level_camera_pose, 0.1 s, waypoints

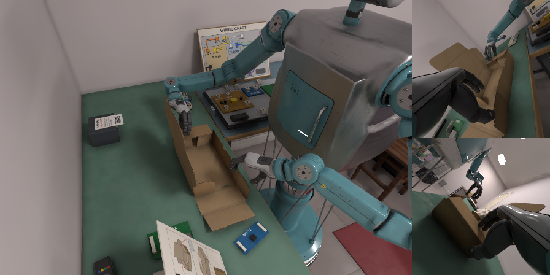R -82 658 759, 4 79 -61, 40 -57 -72, 52, tips 15 13 125, 20 80 125, 4 80 125. L 134 626 510, -31 93 18, 81 36 -47, 56, tips 15 -11 124, 21 -82 126, 4 -82 125. Base. Camera 728, 1 67 74, 100 -1 0
R479664440504579439540443428052t500500500i500500500m500500500 L534656377469593518581536453056t500500500i500500500m500500500 B500500500

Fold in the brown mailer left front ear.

R479666440503581441540445427037i501483497 L534660377469593517581536453056t500499500
